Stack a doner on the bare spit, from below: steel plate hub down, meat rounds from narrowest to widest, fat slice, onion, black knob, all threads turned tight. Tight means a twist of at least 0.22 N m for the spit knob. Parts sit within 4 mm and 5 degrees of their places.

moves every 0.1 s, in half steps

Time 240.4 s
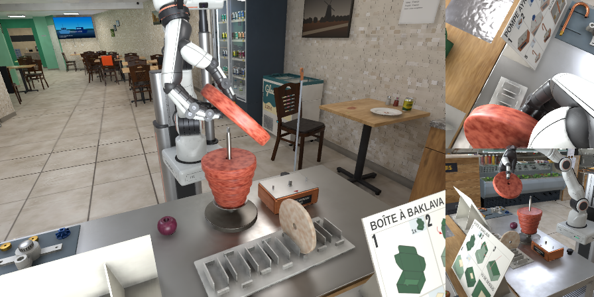C523 R501531398577564503439574471024t522544676i530590678m506589678r482587672l461587655e462513503

R489462535513498463500
R488476541513498463500
R487490547513500463500
R484510554513500465500
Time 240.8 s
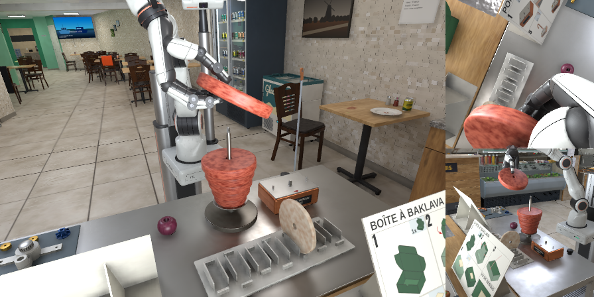C523 R499525405589544507458588478024t522544676i530590678m506589678r482588672l461587655e456510509

R486526561515498466500
R485542567515498466500
R484556572515498466500
R483566576515498468500
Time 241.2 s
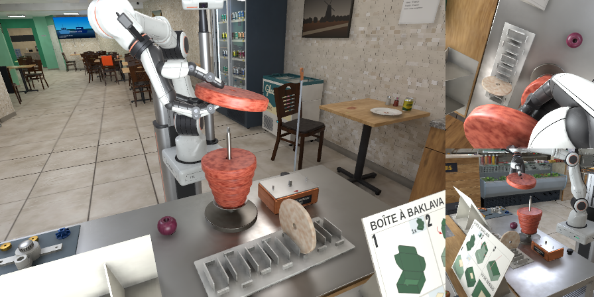C523 R496533420598516511485598488024t522544676i530590678m506589678r482588672l461587655e454505524

R485570577515498468500
R489566563512498473500
R491562547509498481500
R496552528506498489500t499528490
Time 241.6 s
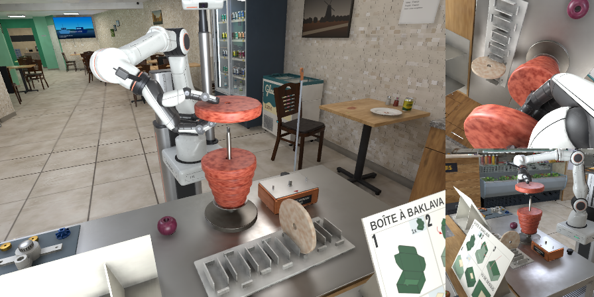C523 R494546433599495511505600495024t522544676i530590678m506589678r482588672l461587655e454503532

R498544514
R499524506
R499508504
hold
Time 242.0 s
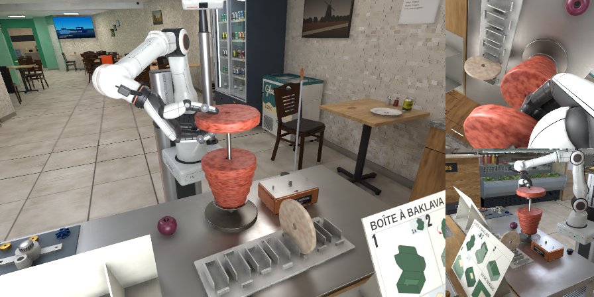C523 R493553435599494511507600497024t522545676i530590678m506589678r482588672l461587655e453503532

hold
hold
hold
R502494502501500496500
hold
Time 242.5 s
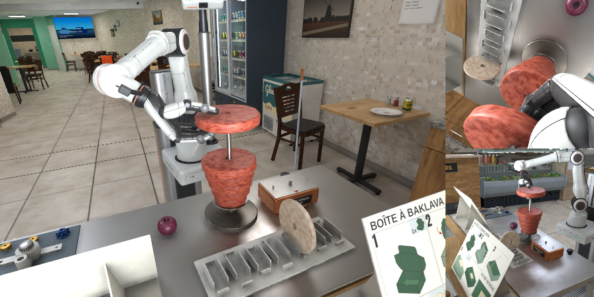C523 R493553435599494512507600497024t522545676i530590678m506589678r482588672l461587655e453503532

hold
hold
R502506500500500500500
R502516498498498502500
